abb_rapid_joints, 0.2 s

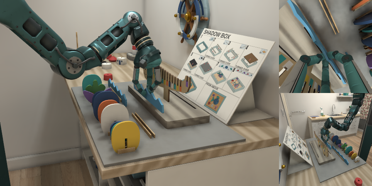R joints -65 34 87 -41 -106 -118, 349 406 82, 1 2 -100, -97 24 -1, 2, tips 0 -7 151, 12 7 152, -6 3 151. Torso joints 655. Base. Camera 772 -489 406, -43 84 -32, 89 45 0
MoveAbsJ [-64.7,34.3,86.7,-41.1,-105.7,-118.0], vmax, fine, tool0;
g_MoveTo 1.8;
Set_thumb [0.0,-7.0,150.7];
Set_index [12.0,7.0,152.4];
Set_middle [-5.8,3.4,151.2];
Set_torso [655.3];
Set_base [0.0,0.0,0.0];

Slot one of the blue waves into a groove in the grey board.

MoveAbsJ [-67.6,38.2,79.2,-41.2,-104.2,-113.2], vmax, fine, tool0;
g_MoveTo 1.6;
Set_thumb [0.0,5.0,143.7];
Set_index [-8.9,-5.0,138.4];
Set_middle [12.1,-6.6,138.2];
